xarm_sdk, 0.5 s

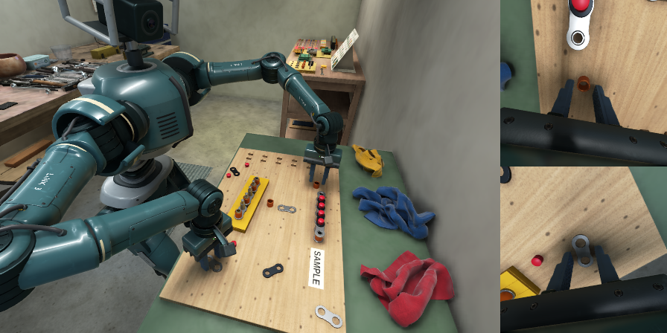R 315 -272 887, -1 0 -100, -43 -90 0, 35. L 557 98 901, 0 0 -100, -99 11 0, 31. Base. Camera 492 -609 1444, -19 78 -59, 97 24 1
right.set_servo_cartesian([314.8, -272.2, 887.1, 180.0, 0.5, -25.5])
right.set_gripper_position(267)
left.set_servo_cartesian([557.0, 98.2, 900.7, -179.7, -0.2, -96.2])
left.set_gripper_position(237)
base.move(0.0, 0.0, 0.0)

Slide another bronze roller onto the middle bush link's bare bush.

right.set_servo_cartesian([314.8, -272.2, 887.4, 180.0, 0.5, -25.5])
left.set_servo_cartesian([556.7, 98.3, 878.9, -179.9, 0.2, -95.8])
base.move(-0.1, 0.0, 0.0)
